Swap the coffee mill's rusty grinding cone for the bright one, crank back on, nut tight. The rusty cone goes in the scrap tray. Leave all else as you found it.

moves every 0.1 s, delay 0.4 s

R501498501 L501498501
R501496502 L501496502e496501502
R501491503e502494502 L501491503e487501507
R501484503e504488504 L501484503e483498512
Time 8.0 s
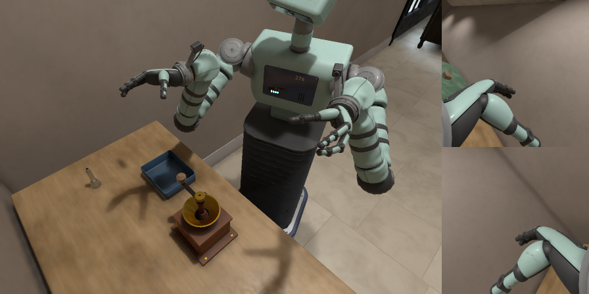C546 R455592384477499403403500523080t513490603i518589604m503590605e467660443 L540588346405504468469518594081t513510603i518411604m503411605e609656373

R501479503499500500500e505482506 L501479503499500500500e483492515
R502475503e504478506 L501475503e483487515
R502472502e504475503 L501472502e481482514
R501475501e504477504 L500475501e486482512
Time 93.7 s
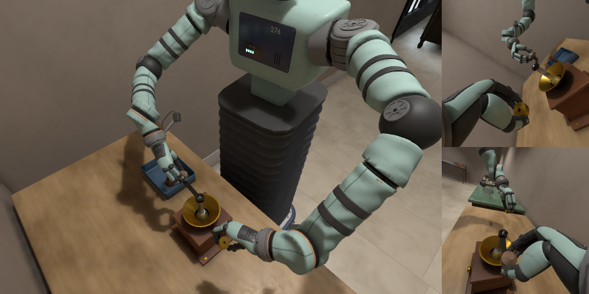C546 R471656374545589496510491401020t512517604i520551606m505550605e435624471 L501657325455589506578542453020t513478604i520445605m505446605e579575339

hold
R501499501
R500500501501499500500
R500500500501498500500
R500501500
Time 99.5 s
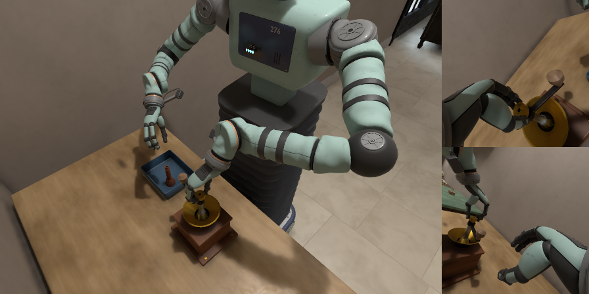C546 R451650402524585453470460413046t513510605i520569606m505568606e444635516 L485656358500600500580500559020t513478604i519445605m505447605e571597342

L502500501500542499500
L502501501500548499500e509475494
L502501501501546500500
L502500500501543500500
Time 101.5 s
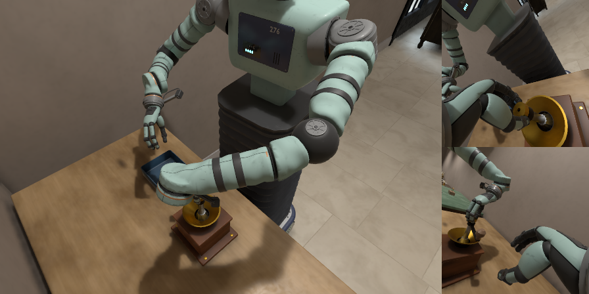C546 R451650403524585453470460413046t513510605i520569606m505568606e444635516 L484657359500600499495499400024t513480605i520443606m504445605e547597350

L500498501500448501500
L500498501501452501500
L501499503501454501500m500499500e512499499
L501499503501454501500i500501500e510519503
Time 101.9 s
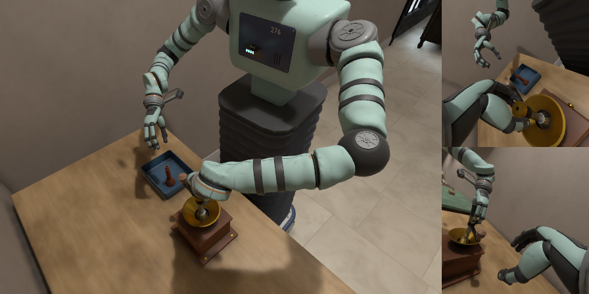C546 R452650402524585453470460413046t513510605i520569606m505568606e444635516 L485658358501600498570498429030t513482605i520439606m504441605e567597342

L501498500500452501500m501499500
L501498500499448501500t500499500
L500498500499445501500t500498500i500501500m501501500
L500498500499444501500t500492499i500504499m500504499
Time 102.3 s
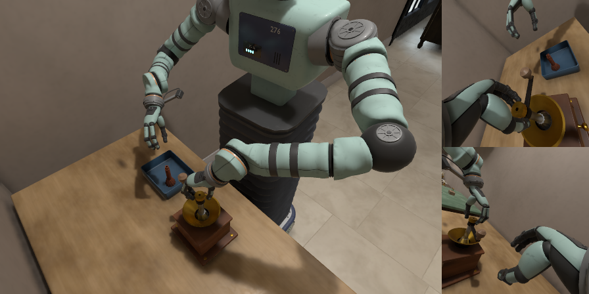C546 R451650402524585453470460413046t513510605i520569606m505568606e444635516 L485658358502600500600498493031t513483605i520439606m504440605e576591340

L500498501499445500500t500496500i500504500m500503500
L500499501499445499500t500495500i500505500m500505500e456511516
L500498501498452499500t500501500i500504500m500504500
L501498501498474499500i500499500m500505500
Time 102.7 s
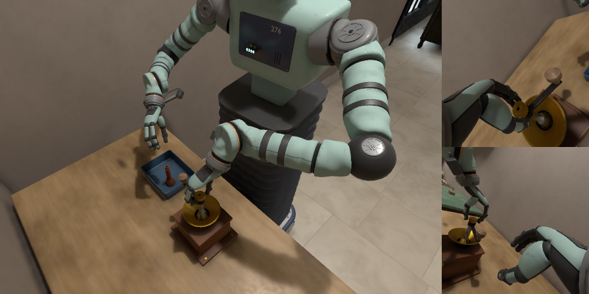C546 R452650402524585453470460413046t513510605i520569606m505568606e444635516 L485657358500600501575499566029t513482605i520440606m505440605e572601343

L501499501499500499500t501493498i500503499m500502499
L502499501500527499500t502485496i499506498m500505497
L503499500501546500500t502484496i499507498m500505497
L502498500500553500500t501487497e541491485
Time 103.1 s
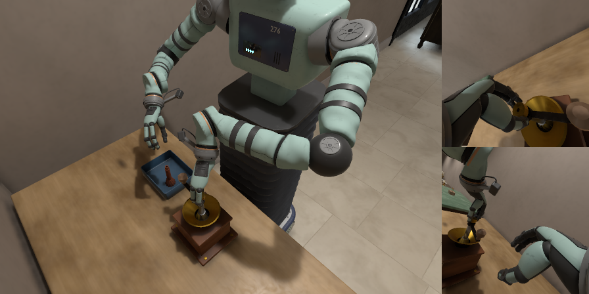C546 R451650403524585453470460413046t513510605i520569606m505568606e444635516 L485657358499600500511500599023t512480605i520444606m505444606e556606349

L502498500500555500500t500486496i499507498m500507498
L501499500500555500500t500484496i499509498
L501499500500554500500t500483495m500509497
L502498500501552500500t500481494i498510497
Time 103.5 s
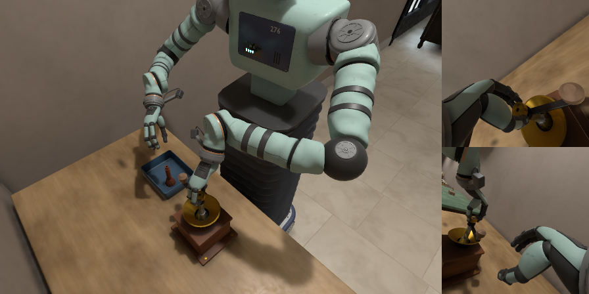C546 R452650403524585453470460413046t513510605i520569606m505568606e444635516 L485657358500600500554500584021t514477604i520444605m505444605e563607347

L502498500501549500500m500510496
L501499500500547500500t501482494
L500498499500546500500
L500498499501548500500
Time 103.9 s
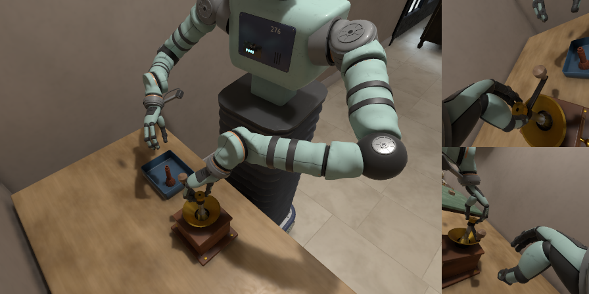C546 R452650402524585453470460413046t513510605i520569606m505568606e444635516 L485658359501600499598499518020t513476604i521444605m505444605e576599342

L501498500501552500500
L501498501501555500500
L500498501501555500500
L500498501501554500500
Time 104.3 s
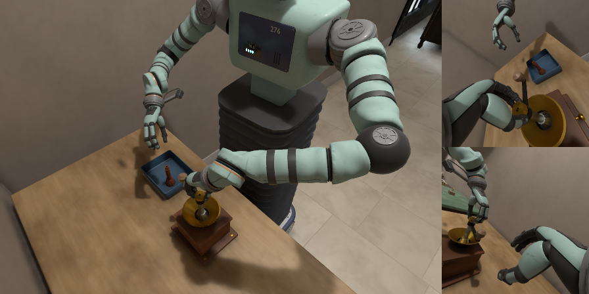C546 R451650403524585453470460413046t513510605i520569606m505568606e444635516 L485658358501600498586498449020t513476604i520444605m505444605e575593341

L501498501500554499500
L501497501499540499500
L501497501499518500500
hold
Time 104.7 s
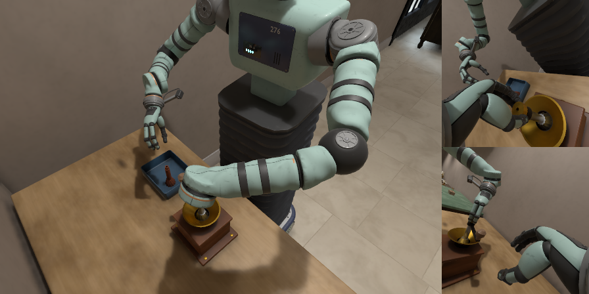C546 R451650402524585453470460413046t513510605i520569606m505568606e444635516 L485658358500600500521500402020t513476604i520444605m505444605e560599345

Lt499482494
hold
hold
hold
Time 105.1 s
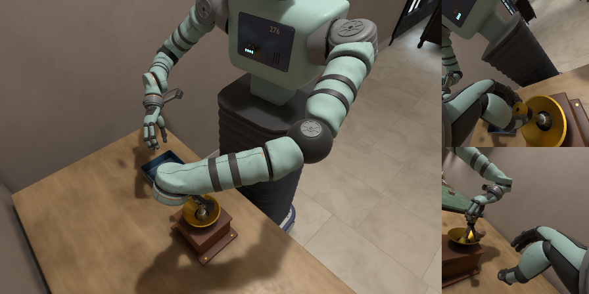C546 R451650403524585453470460413046t513510605i520569606m505568606e444635516 L485658358499600500474500403020t513477604i520444605m505444605e545598351

L501497501
hold
hold
L501497501500501500500t500487496i499507498m500507498
L501497501500498500500t500496499i500502499m500502499
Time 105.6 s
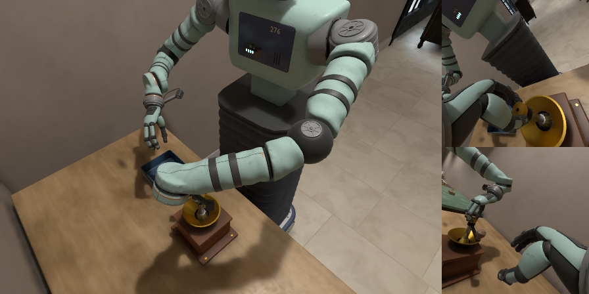C546 R451650402524585453470460413046t513510605i520569606m505568606e444635516 L485657358500600499475499403020t513477604i520444605m505444605e545598351

L501497501500478500500t500501500i500499500m500499500e517498490
L501497501500457500500t500501500i500498500m500499500
L502498501500448501500t500501500i499498500m500498500
L503499500500445501500t501501500i500498500m500497500
L502499500501445501500t501502500i500498500m500497500e544493487
L501499500500446501500
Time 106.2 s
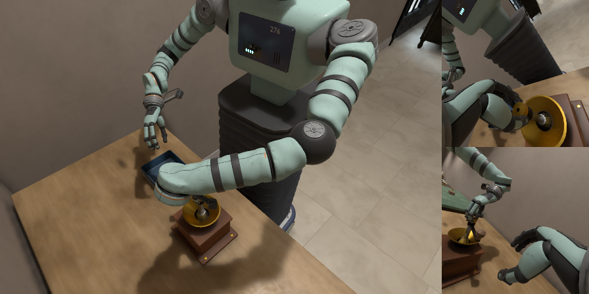C546 R451650402524585453470460413046t513510605i520569606m505568606e444635516 L485657358500600499488499401022t513478604i521443605m505443605e548598350

L501499500500449501500
L501498501500454501500
L501499503501456501500e510499499
L501499503501454501500
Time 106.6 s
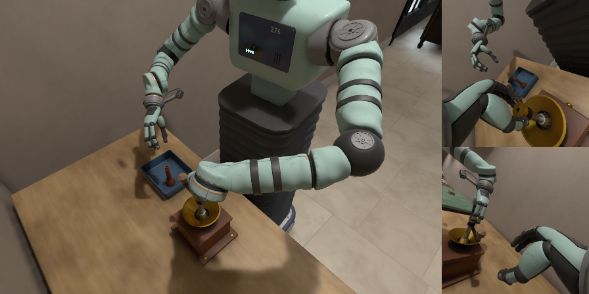C546 R452650402524585453470460413046t513510605i520569606m505568606e444635516 L485657358501600499564499423027t513480605i520441605m505441605e568597342

L501498500500451501500e501525505
L500498499499448501500i500499500
L500498500499446501500t500499500i500501500m500501500
L500498500499445501500
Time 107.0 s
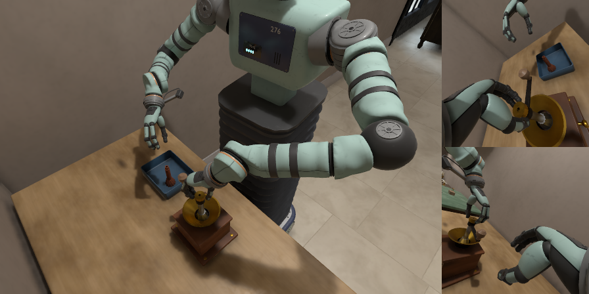C546 R451650403524585453470460413046t513510605i520569606m505568606e444635516 L485657358501600499599499485029t513481605i520440605m505440605e576591340

L500499500499445500500t500495500i500504500m500504500e460514513
L500499501499445499500t500495500i500505500m500505500
L501498501499452499500t500495500m500505500
L501498501499474499500t500501500m500503500
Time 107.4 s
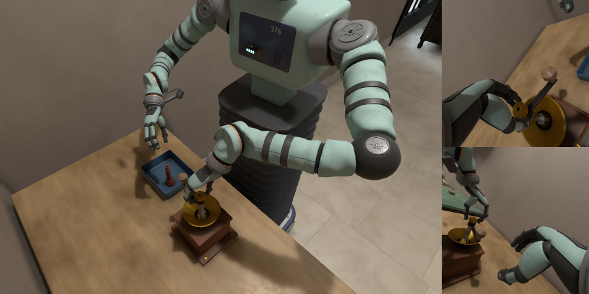C546 R452650402524585453470460413046t513510605i520569606m505568606e444635516 L485657358500600501581499558029t513482605i520440605m505440605e572601343

L502499500499500499500t501493498i499502499m500503498
L502499500499527499500t502486496i499505498m500506497e519500493
L503499500500546499500t502482495i499507498m499507497
L502499500500553500500t501484495
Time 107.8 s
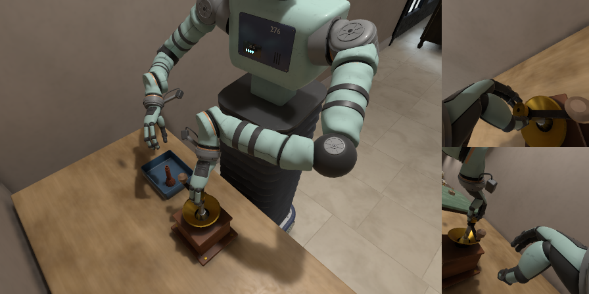C546 R451650402524585453470460413046t513510605i520569606m505568606e444635516 L485657358499600501516500599023t512479605i521444605m506443606e556605349

L501499500500555500500t500483495m500508497
L501498500500555500500t500482494i498509498m500509497
L501499500500554500500e522477491
L501499500501552500500i498509497
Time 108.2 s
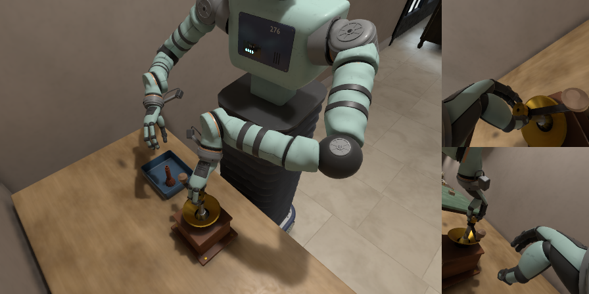C546 R451650403524585453470460413046t513510605i520569606m505568606e444635516 L485657358500600500545500589021t514477604i520444605m505444605e563605346

L501499500501549500500
L501499499500547500500
L501498499500546500500
L500498500501548500500
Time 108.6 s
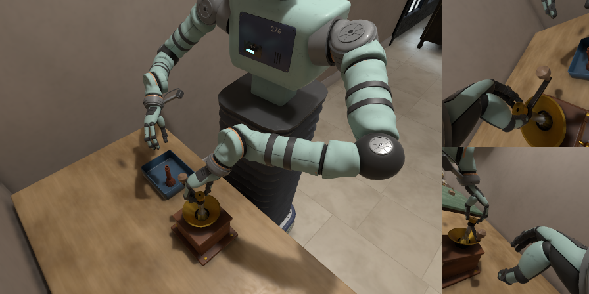C546 R452650402524585453470460413046t513510605i520569606m505568606e444635516 L485657359501600499596499527020t513476604i520444605m505444605e576598342

L500498500501552500500
L500498500501555500500
L500498501501555500500
L500498502500555500500
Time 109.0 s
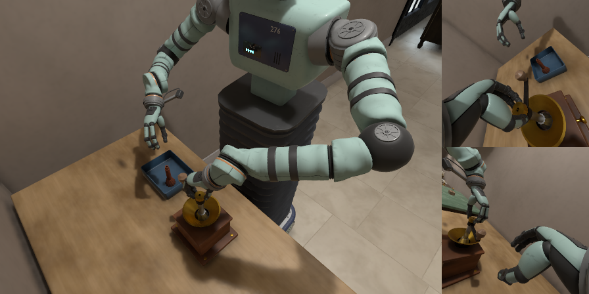C546 R451650403524585453470460413046t513510605i520569606m505568606e444635516 L485657358501600498590499457020t513476604i520444605m505444605e574592340

L501498502500555499500t499483495
L501498502500541499500t499492498i499504499m500504499
L501498502500519500500t501500500i500499500m500499500
L501498501499492500500t500501500
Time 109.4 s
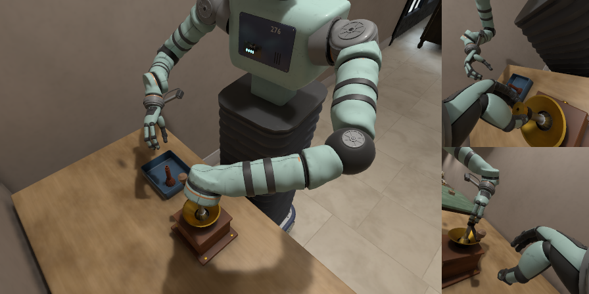C546 R452650402524585453470460413046t513510605i520569606m505568606e444635516 L485657358500600500531500405020t513476604i520444605m505444605e560598345

L501498501499465500500t500501500i500498500m500498500e529501486
L502498501500450500500t500501500i500498500m500497500
L503499500501445500500t500501499i500497500
L502499500501445500500i500499500e545496486
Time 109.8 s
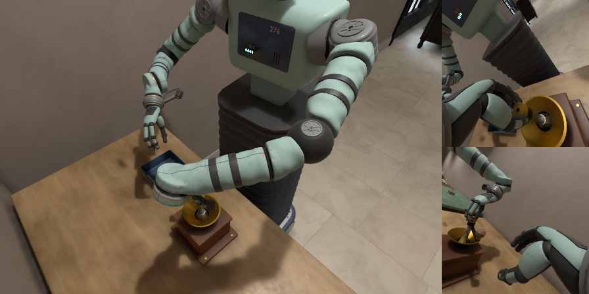C546 R451650402524585453470460413046t513510605i520569606m505568606e444635516 L485657358499600500475500403021t514478604i520444605m504444605e545598351

L501498500500445501500t500502500
L501498501500447501500i500499500
L501498501500452501500i500499500
L501499502501456501500
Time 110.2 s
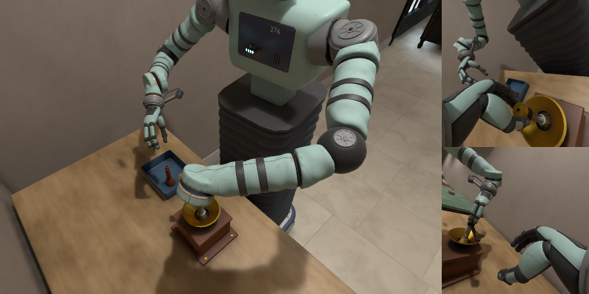C546 R451650402524585453470460413046t513510605i520569606m505568606e444635516 L485657358501600499539499408026t513480604i520441605m504441605e561598344

L501499503501456501500e510515502
L501499501500453501500m501499500e508534506
L500498498499449501500
L500498499499446501500t500498500m501501500
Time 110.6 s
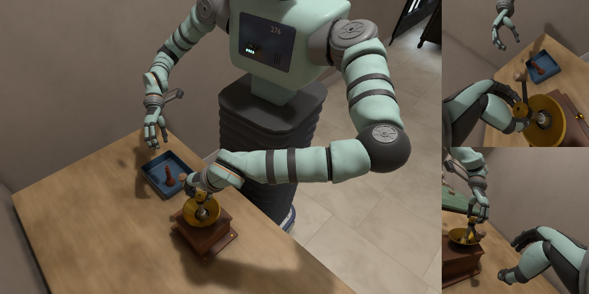C546 R452650403524585453470460413046t513510605i520569606m505568606e444635516 L485657358501600498593498463029t513482604i520440605m504440605e574591340

L500498500499444501500t500496499
L500498500499444500500t500499500m500501500
L500498500499445500500t499496500i500504500m500505500
L500498500499447499500e457508517
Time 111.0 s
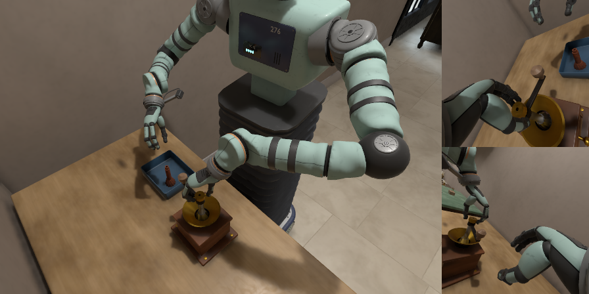C546 R452650402524585453470460413046t513510605i520569606m505568606e444635516 L485658359501600500595499532030t513482604i520440605m505439605e576599342

L501498501499465499500t500501500m500505500
L501498501498489499500i500504500m500499500
L502499500499516499500t501498499i499500500m500502499
L503499500500540499500t501489498i499503499m500505498
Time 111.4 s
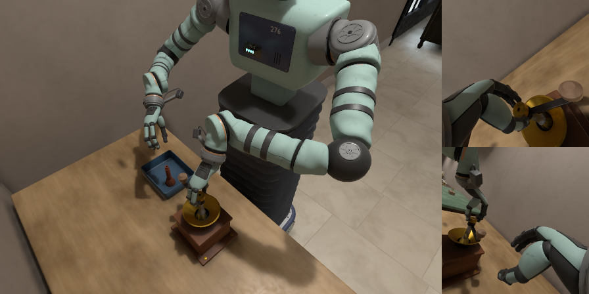C546 R451650402524585453470460413046t513510605i520569606m505568606e444635516 L485657358499600501540499592027t513480604i520440605m505441605e562608347

L503499500500552500500t501482496i499506499m500509497
L502499500500555500500t501479494i499509497m499511496e539485485
L501499500500555500500t500481494
L501499500501554500500i499510497m499511496
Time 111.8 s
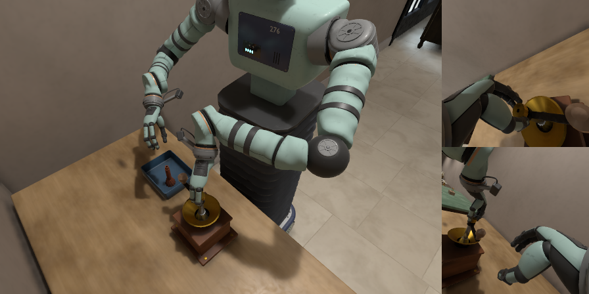C546 R451650402524585453470460413046t513510605i520569606m505568606e444635516 L485657358500600500521500598024t513480604i520444605m505443606e557608349

L501499500501553500500
L501499500500551500500
L501499499500549500500
L501498499501549500500
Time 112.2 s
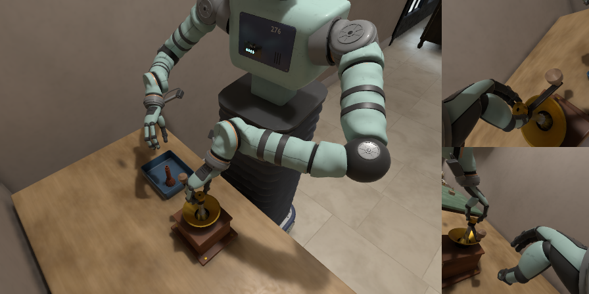C546 R452650403524585453470460413046t513510605i520569606m505568606e444635516 L485657359501600499585500553020t514476604i520444605m505444605e573603343

L500498499501550500500
L500498500501552500500
L500498500501554500500
L500498501501555500500
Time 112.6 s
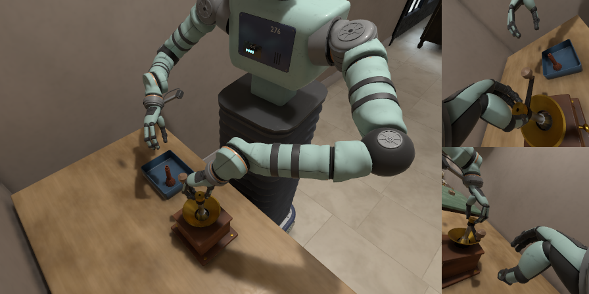C546 R451650402524585453470460413046t513510605i520569606m505568606e444635516 L485658358501600499598499478020t514476604i521444605m505444605e577594341

L500498501501555500500
L500498501500555499500t498482494
L501498502500544499500
L501498502500523500500
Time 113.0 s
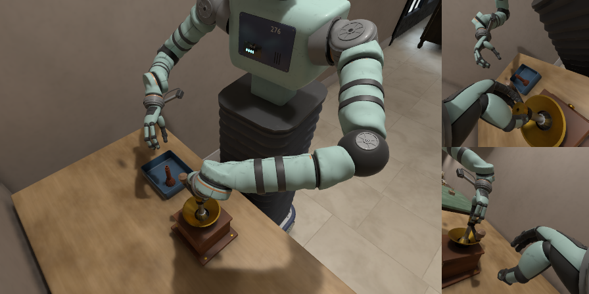C546 R452650402524585453470460413046t513510605i520569606m505568606e444635516 L485657358500600499554499416020t514476604i521444605m505444605e566599343

hold
hold
L501498501
Lt499489497i499504499m500506498
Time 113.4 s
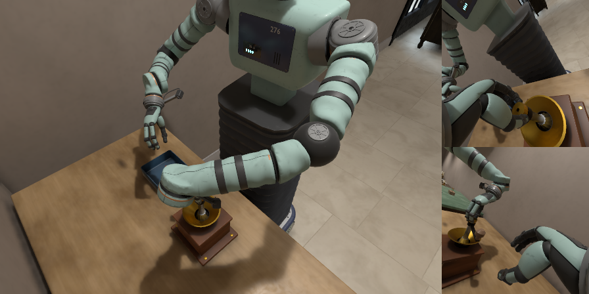C546 R451650402524585453470460413046t513510605i520569606m505568606e444635516 L485657358500600500481500402020t514477604i521445605m505444605e547599351

L500498501500501500500t500499500i500501500m500501500
L501498501500492500500t500501500i500499500m500499500
L501498501500469500500t500501500i500498500m500498500e525501487
L501499500500452500500t500501500i500498500m500498500
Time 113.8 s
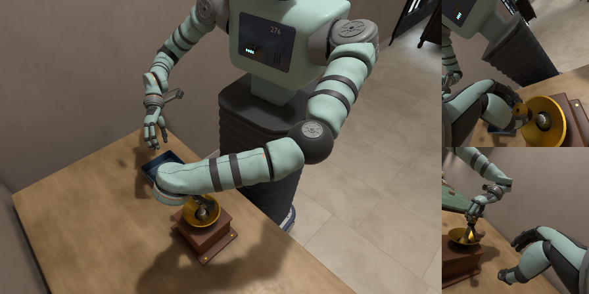C546 R452650402524585453470460413046t513510605i520569606m505568606e444635516 L485657358500600500475500403020t513477604i521445605m505444605e545599351

L502499500500446500500t500502500i500497500m500497500
L503499500500445501500e548498485
L502498500500445501500i500499500
L502499501500446501500t500501500i500499500m500499500
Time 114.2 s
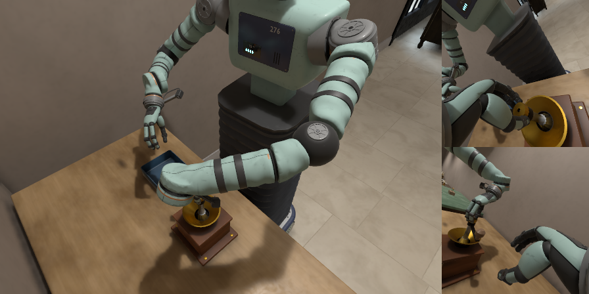C546 R451650403524585453470460413046t513510605i520569606m505568606e444635516 L485657358500600499495499400024t513480605i521443605m505443605e550599349

L501499501500450501500
L501498502501454501500
L501499502501453501500e511507500
L500499501500451501500
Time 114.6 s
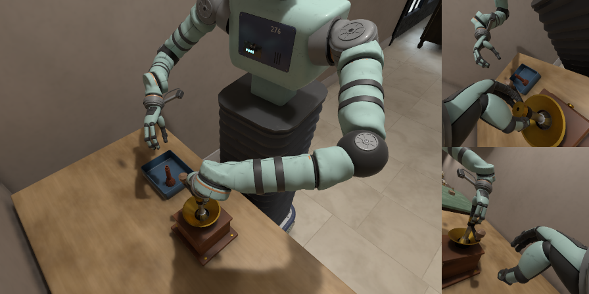C546 R452650402524585453470460413046t513510605i520569606m505568606e444635516 L485657358501600498570498429028t513481605i521440605m505440605e569597342

L500498500499448501500
L500497500499446501500t500499500i499501500m501501500
L500498500499444501500t500495499m501502499
L500498500499444501500t500498500m501501500
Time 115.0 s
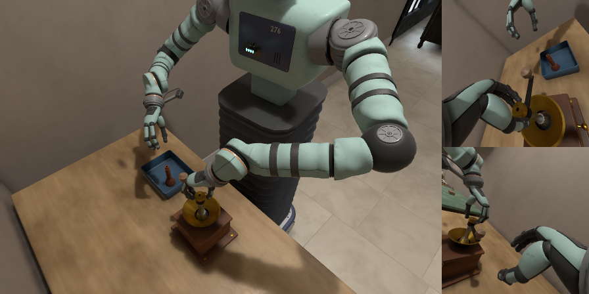C546 R451650402524585453470460413046t513510605i520569606m505568606e444635516 L485658359502600500600498494029t513482605i521440605m505440605e577594341

L501498500499445500500t499495500i500504500m500505500
L501499500499447499500t500501500
L500499501498465499500t500501500i500504500m500505500
L500498501498489499500t501497499i499500500m500501499
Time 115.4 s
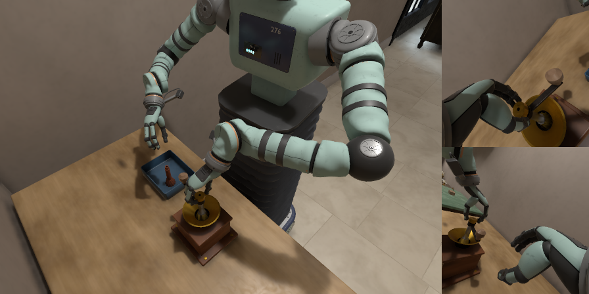C546 R452650402524585453470460413046t513510605i520569606m505568606e444635516 L485657358500600501573499568028t513481605i520441605m505440605e570603344

L502499501500517499500t501489498i499503499m500505498
L503499500500540499500t502481495i499506498m499508496
L503499500500551500500t501479494i499509498m499510496e539491485
L503499500500555500500
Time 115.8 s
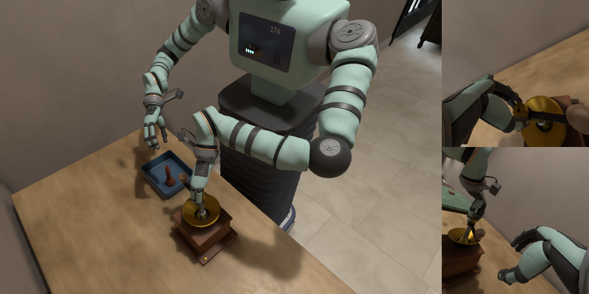C546 R451650403524585453470460413046t513510605i520569606m505568606e444635516 L485657358499600500511500599024t512480605i520444605m506443606e555608350

L502498499500555500500i499509497m500510496
L502499499500555500500t499482494
L502499500500554500500t498482494
L502499500500551500500
